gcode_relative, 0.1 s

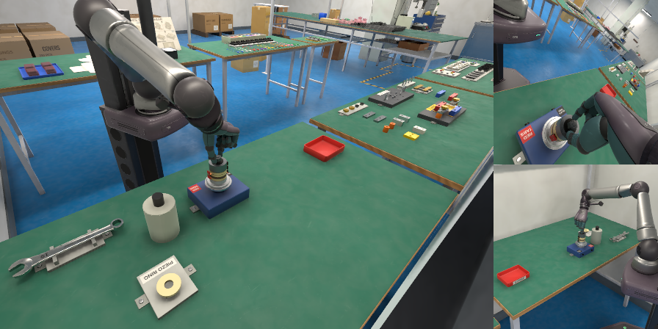R 486 -195 156, 0 0 -100, -9 100 0, 12, tips 15 28 124, 16 65 126, 7 45 63, -10 42 56, -22 41 51. Base. Camera 810 -679 542, -35 74 -58, 89 46 4

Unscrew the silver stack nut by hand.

G91 G1 X0.2 Y-0.4 Z-0.4 A-0.2 B0.0 C-10.7 S16.7
M100 (middle) 0.0 -1.0 6.4
M100 (ring) 0.0 0.7 3.2
M100 (little) 0.9 -1.2 4.1
